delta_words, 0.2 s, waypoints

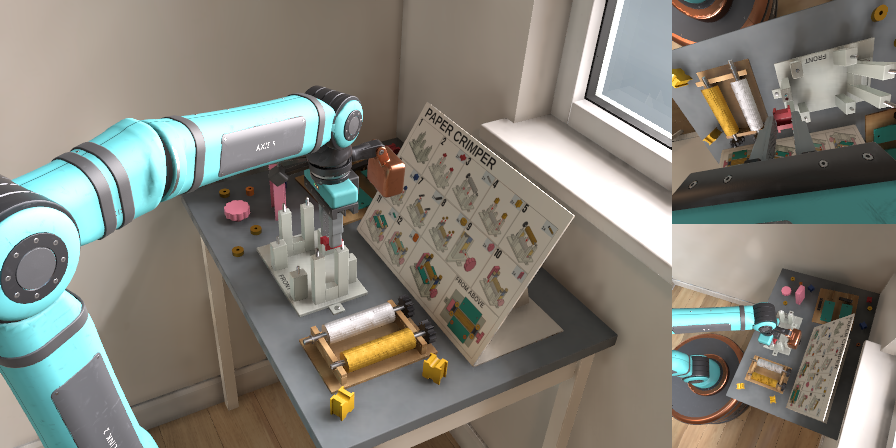R -11 742 967, 1 100 0, -43 0 90, 22. Camera 903, 0 60 80, 100 0 0

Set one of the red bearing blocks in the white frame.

R left 3 down 17 away 9 tipaway 0 close 22
